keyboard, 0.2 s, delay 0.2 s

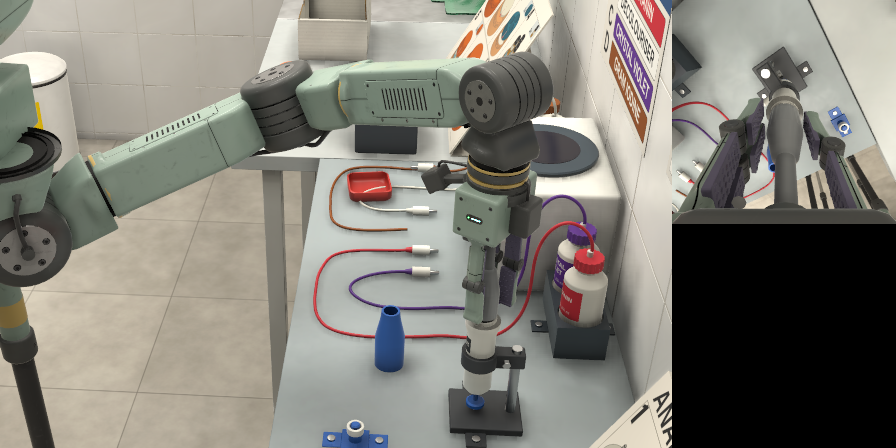R 165 648 880, 0 100 0, -61 0 -79, 38. Base. Camera 824, 0 53 85, 100 0 0

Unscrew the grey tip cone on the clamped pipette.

> f1 x24
